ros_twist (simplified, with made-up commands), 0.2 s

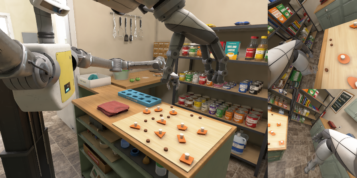R 533 -416 436, 0 0 -100, 100 0 0, 104, tips 9 -10 133, 25 112 135, 7 113 135, -11 113 131. L 790 375 170, 4 -1 -100, -96 29 -4, 22, tips 14 -24 134, 16 -77 135, 7 -47 80, -11 -43 72. Base. Camera 363 -772 515, 10 95 -28, 99 -10 0

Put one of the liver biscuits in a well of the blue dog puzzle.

right_twist: {linear: {x: 0.000, y: 0.000, z: 0.000}, angular: {x: 0.00, y: 0.00, z: 0.00}}
right_gripper: {position: 0.104}
right_thumb: {thumb_x: 0.000, thumb_y: 0.000, thumb_z: 0.000}
right_index: {index_x: 0.000, index_y: 0.000, index_z: 0.000}
right_middle: {middle_x: 0.000, middle_y: 0.000, middle_z: 0.000}
right_ring: {ring_x: 0.000, ring_y: 0.000, ring_z: 0.000}
left_twist: {linear: {x: 0.002, y: 0.007, z: -0.177}, angular: {x: -0.01, y: -0.03, z: -0.08}}
left_gripper: {position: 0.023}
left_thumb: {thumb_x: 0.000, thumb_y: 0.000, thumb_z: 0.000}
left_index: {index_x: 0.000, index_y: 0.000, index_z: 0.000}
left_middle: {middle_x: 0.000, middle_y: 0.000, middle_z: 0.000}
left_ring: {ring_x: 0.000, ring_y: 0.000, ring_z: 0.000}
cmd_vel: {linear: {x: 0.000, y: 0.000}, angular: {z: 0.00}}
